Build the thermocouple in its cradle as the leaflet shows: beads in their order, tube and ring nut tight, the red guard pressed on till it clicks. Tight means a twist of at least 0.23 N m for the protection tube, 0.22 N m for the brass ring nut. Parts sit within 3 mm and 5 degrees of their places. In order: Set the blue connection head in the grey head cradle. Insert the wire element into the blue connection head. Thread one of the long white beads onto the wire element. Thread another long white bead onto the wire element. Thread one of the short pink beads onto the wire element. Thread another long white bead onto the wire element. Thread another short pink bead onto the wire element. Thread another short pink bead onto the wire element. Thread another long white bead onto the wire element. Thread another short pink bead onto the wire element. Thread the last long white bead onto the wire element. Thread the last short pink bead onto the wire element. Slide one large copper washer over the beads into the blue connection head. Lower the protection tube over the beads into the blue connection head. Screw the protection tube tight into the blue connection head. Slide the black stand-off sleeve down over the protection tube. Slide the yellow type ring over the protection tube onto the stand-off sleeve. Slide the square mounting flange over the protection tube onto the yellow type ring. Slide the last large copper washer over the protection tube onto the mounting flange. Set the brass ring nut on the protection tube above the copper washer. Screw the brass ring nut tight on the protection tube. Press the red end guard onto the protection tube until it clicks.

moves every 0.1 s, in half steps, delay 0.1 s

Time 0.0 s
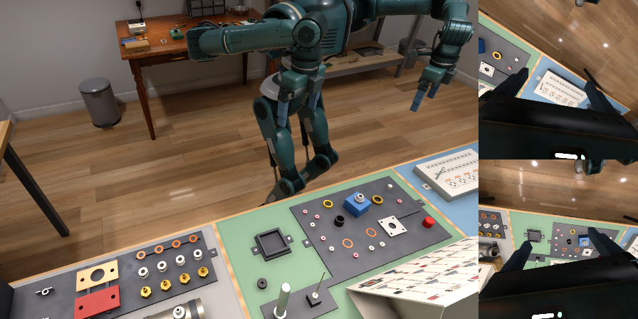C543 R544613411501600500575499566110e481579447 L651631452501600501576499565110e682575521

hold
R500494500 L500494500
R500480500e500482500 L500480500e500482500
R500464500e500464500 L500464500e500464500
R500452500e500456498 L500452500e500454500
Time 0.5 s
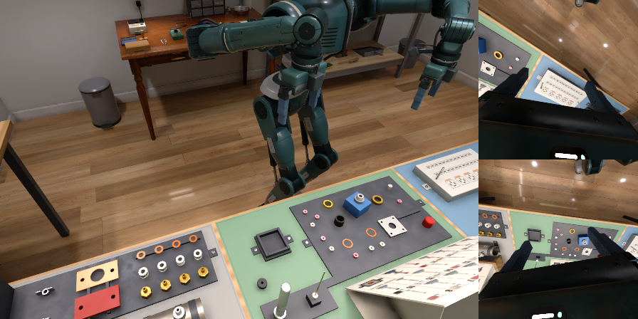C543 R544610411501600500575499566110e482578447 L651628452501600501576499565110e682574521

R500450500e502458498 L500450500e500454500
R500454500e502458498 L500454500e500456500
R500466500e498458502 L500464500e500460500
R500482500e498468504 L500482500e502474500
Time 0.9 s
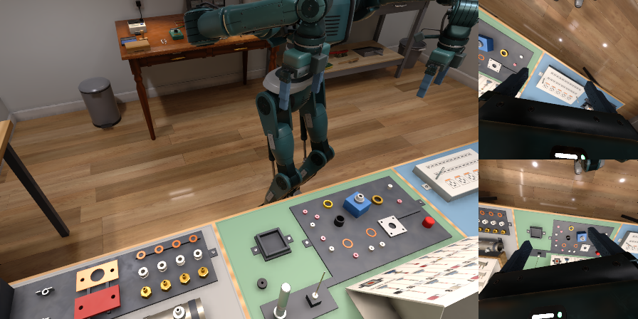C543 R544599411501600500575499566110e482569446 L651617452501600501576499565110e682564521

hold
hold
hold
hold
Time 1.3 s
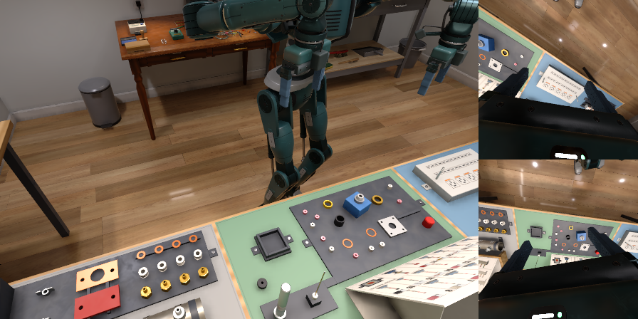C543 R544598411501600500575499566110e481565447 L651616452501600501576499565110e683561521

hold
R500500500
R502502500
R504506500502502498500
R506508503502506496500e500510498
R510512503503508494500e498518498
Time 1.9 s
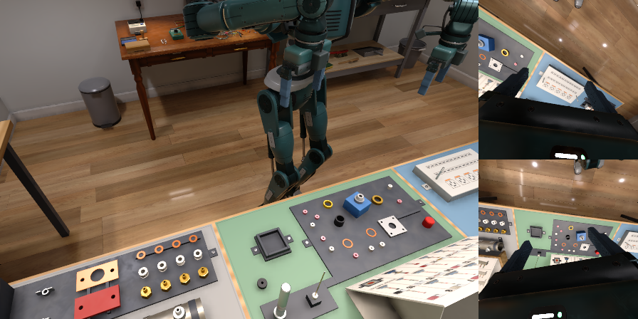C543 R544599411501600501575499566110e481565447 L651616452501600501576499565110e683560521

R514514504505508492500e500518496
R518516504507508493500e501520494
R521518506507508493500e505522491
R525520509507508491500e505524489
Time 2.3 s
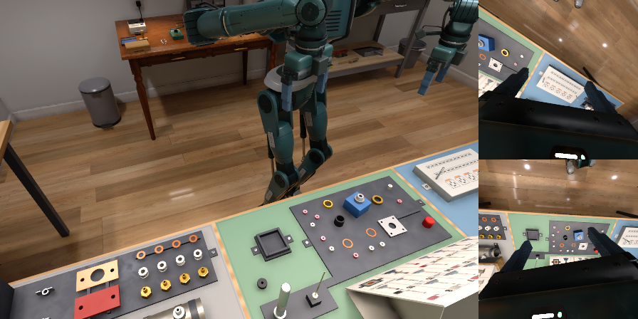C543 R547601412506600504579493561110e482569446 L651616452501600501576499565110e682560521

R531522510509510491500
R537520510509510491500
R543520513509510491500e516524484
R547518515509508493500e518518482 Le498498500
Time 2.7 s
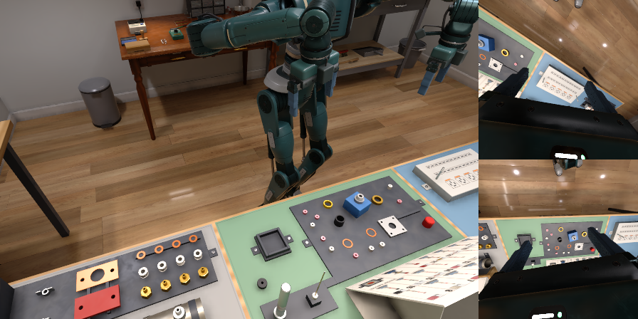C543 R554606414513599510582484554110e484574443 L651616452501600501576499565110e682561521

R551516516511508493500e525518477
R557512516509508493500e527514473
R556512520508506497500e531508473 Le500500502
R558506523506504499500e531500471
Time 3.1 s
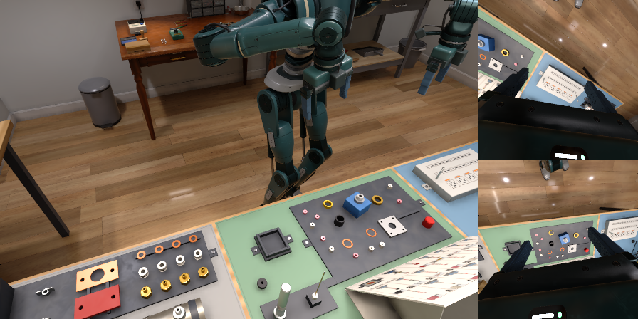C543 R564609417519597516585476548110e489578438 L651616452501600501576499565110e682560521

R556502522506506501500e535496472
R552500520504506502500e537488474 Le500500500
R548498519502506504500e537482476 Le500502500
R544496519499506506500e537476478 Le500502500
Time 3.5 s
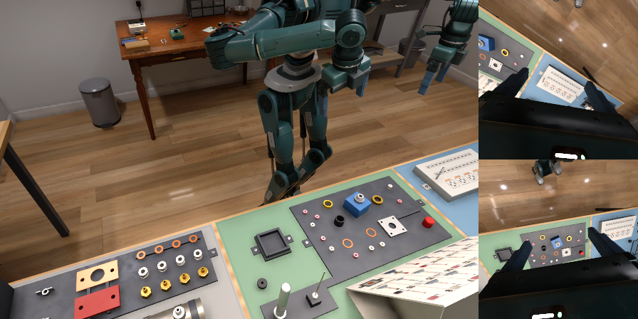C543 R576610422519596519587474543110e497578432 L651616452501600501576499565110e682560521

R540496519499506506500e536472482
R534494516497508508500e530468485
R527494513495510509500e532464487
R521494508493510509500e529460491
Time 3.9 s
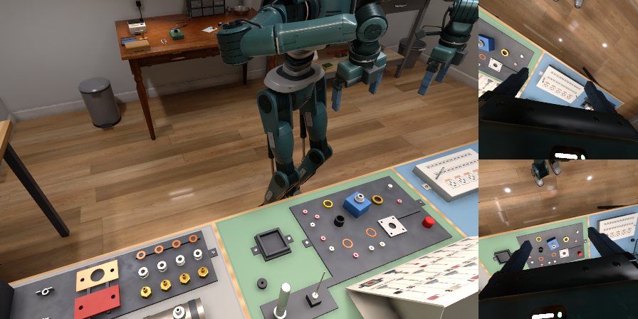C543 R585609426515597517590479538110e505572428 L651616452501600501576499565110e682560521

R515494506493510509500e527456495
R512492501491510509500e520456498
R506492499491512509500e516458502
R502492496491512509500e514460504
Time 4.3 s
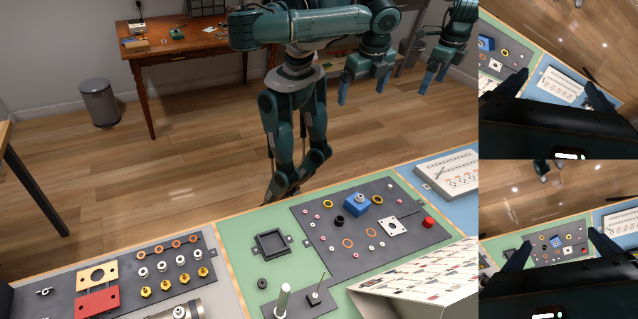C543 R589608427508599511594488532110e510562426 L651616452501600501576499565110e682560521

R500492496491512507500e511464505
R499492494491510507500e509468505
R497492494493508505500e507472507
R497494494493508505500e505476507
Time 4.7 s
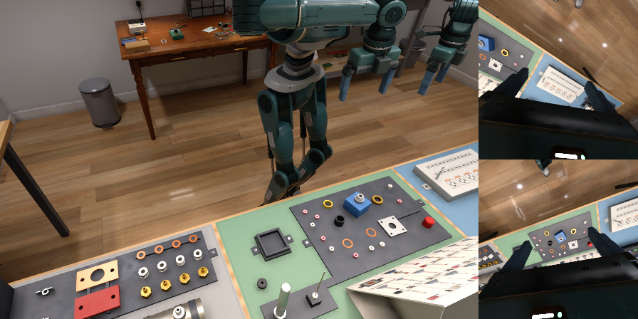C543 R589607426503600504597496524110e513554427 L651616452501600501576499565110e682560521

R498496496496508504500
R498496498496504502500
R498498498498502502500e500490502
hold
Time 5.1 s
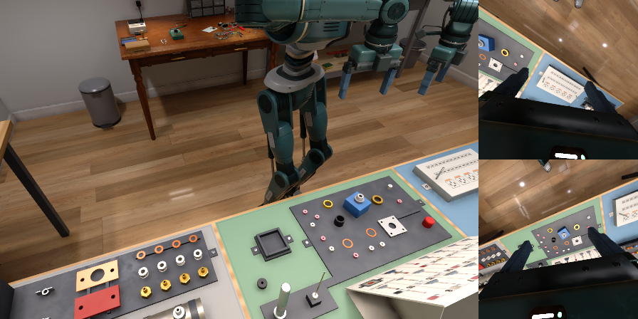C543 R588606425500600500598500519110e513551428 L651616452501600501576499565110e682560521

hold
hold
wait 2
L498500502500500502500
L494504501500498504500
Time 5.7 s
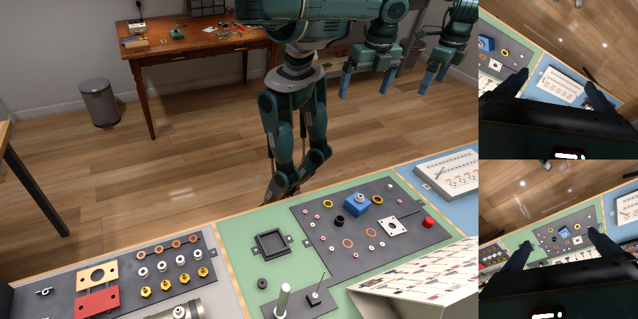C543 R588605425500600500598500519110e514550429 L651616452501600501576499565110e682560521

L490508503499496510500e509522505
L486512502498494514500e513534508
L483514504498492520500e515540508
L481516506497488524500e520548516
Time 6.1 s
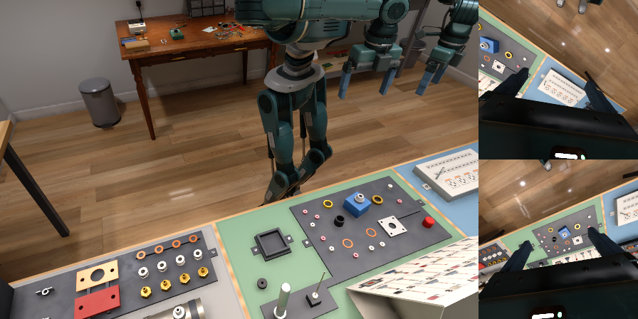C543 R588606425500600500598500519110e514550429 L649618453494600500574504567110e684564522

L483516508499484528500e522558521
Re500500500 L485516510499482530500e520566522
L487516511498480532500e521570530
L492516513500476534500e518580536
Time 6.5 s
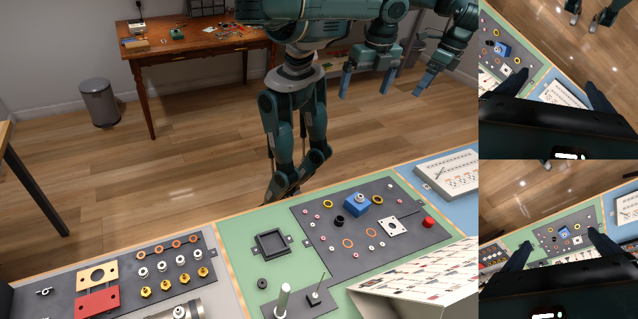C543 R588605425500600500598500519110e514550429 L645621454474597497563519575110e689576526

L500516516500470536500e517582544
L510516519502466538500e514584554
L520516522502464538500e509584559
L531520526502462536500e505584567
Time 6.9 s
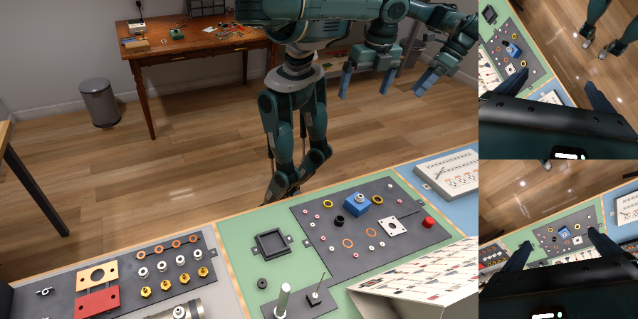C543 R588605425500600500598500519110e514550429 L645624458451586489538533586110e692593535

L541522531504460533500e500580572
L550524536507458531500e495572578
L558528543509456529500e491566583
L565532550511454527500e486558589
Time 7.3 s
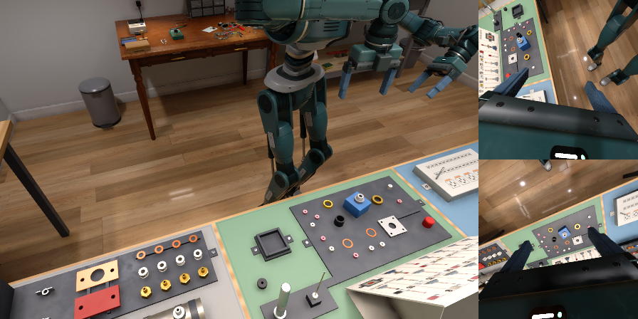C543 R588606425500600500598500519110e514550429 L654629464436572474502535593110e692611551

L568532556511454523500e482550591
L568532562514456520500e480540590
L567534568514458518500e480530588
L565532570515460514500e479522584
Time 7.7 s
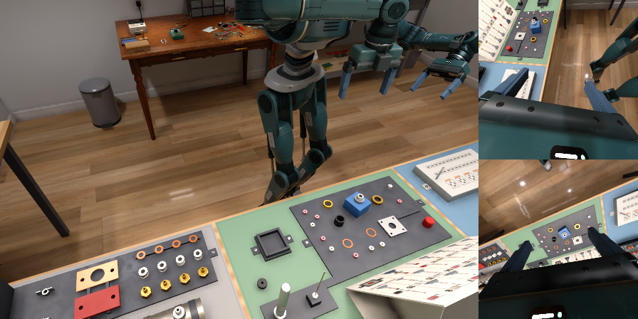C543 R588605425500600500598500519110e514550429 L669635476436564457464524590110e689622570

L561528569515462510500e479512580
L555524568513464508500e480504574
L551520566513468506500e480500568
L545516563514472504500e483496559
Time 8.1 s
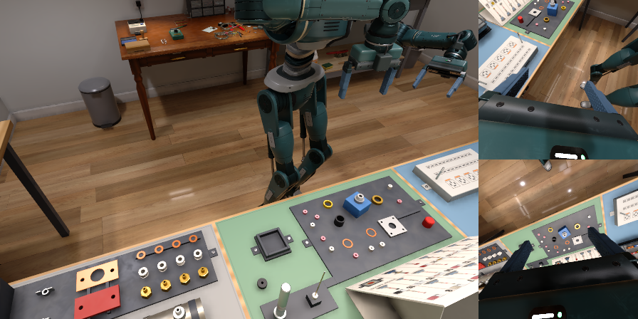C543 R588605425500600500598500519110e514550429 L682642491445564446437511577110e684625588

L538512557514476502500e486492551
L533508550512480501500e489490543
L526506541510484501500e490488537
L521504532508486501500e493490529
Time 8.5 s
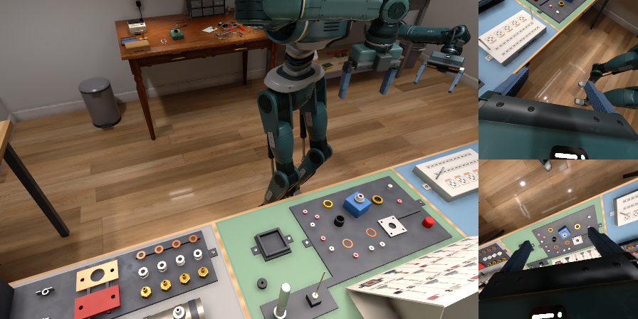C543 R588606425500600500598500519110e514550429 L691644504454568443423503564110e681623600

L515502526506490499500e494492521
L508502517504494498500
L505502509
hold
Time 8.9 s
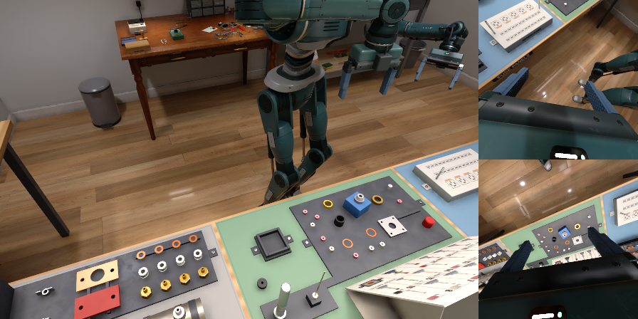C543 R588605425500600500598500519110e514550428 L694645510459571442418500558110e680621605

hold
hold
hold
B501498499
B501495497
